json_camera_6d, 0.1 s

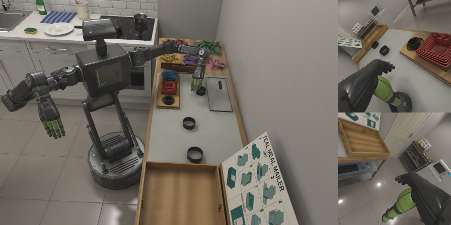R -500 61 1109, -5 72 69, 53 60 -60, 96, tips 15 -12 123, 21 106 124, 4 106 125, -13 107 122, -28 104 102. L 180 -196 1726, -4 73 69, 31 -64 70, 93, tips 15 7 124, 21 -101 125, 4 -101 126, -12 -101 122, -27 -97 106. Base. Camera 1140, 5 -72 -69
{"right": {"position": [-0.500, 0.061, 1.109], "rotation": [0.847, -0.338, 0.410, 0.530, 0.603, -0.597], "gripper": 0.096, "thumb": [0.015, -0.012, 0.123], "index": [0.021, 0.106, 0.124], "middle": [0.004, 0.106, 0.125], "ring": [-0.013, 0.107, 0.122], "little": [-0.028, 0.104, 0.102]}, "left": {"position": [0.180, -0.196, 1.726], "rotation": [-0.948, -0.245, 0.201, 0.314, -0.641, 0.700], "gripper": 0.093, "thumb": [0.015, 0.007, 0.124], "index": [0.021, -0.101, 0.125], "middle": [0.004, -0.101, 0.126], "ring": [-0.012, -0.101, 0.122], "little": [-0.027, -0.097, 0.106]}, "base": [0.000, 0.000, 0.000]}

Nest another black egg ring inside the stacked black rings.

{"right": {"position": [-0.500, 0.061, 1.109], "rotation": [0.847, -0.338, 0.410, 0.530, 0.604, -0.596], "gripper": 0.096, "thumb": [0.015, -0.012, 0.123], "index": [0.021, 0.106, 0.124], "middle": [0.004, 0.106, 0.125], "ring": [-0.013, 0.107, 0.122], "little": [-0.028, 0.104, 0.102]}, "left": {"position": [0.220, -0.202, 1.749], "rotation": [-0.954, -0.234, 0.188, 0.297, -0.645, 0.704], "gripper": 0.093, "thumb": [0.016, 0.008, 0.124], "index": [0.021, -0.101, 0.125], "middle": [0.004, -0.100, 0.126], "ring": [-0.012, -0.101, 0.122], "little": [-0.028, -0.100, 0.104]}, "base": [0.000, 0.000, 0.000]}
